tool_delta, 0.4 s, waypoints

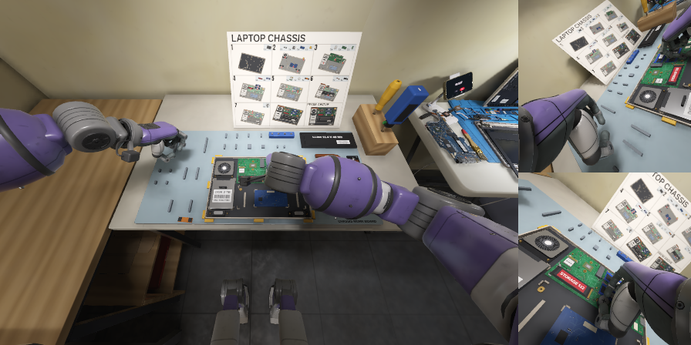R 43 492 259, 3 100 -7, 2 7 100, 6, tips 18 32 107, 19 60 108, 6 44 63, -10 42 57. L -250 427 312, 0 100 0, -50 0 -87, 5, tips 18 -32 106, 18 -62 108, 7 -43 74, -10 -40 66. Base. Head 0 60. Camera 511, 0 87 50, 100 0 0

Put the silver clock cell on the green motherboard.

R499499499509485501494t501506497i500496498m500500500r500500500 L500500500500500500499t500500500i500500500m500500500r500501499 B500500500 E500500
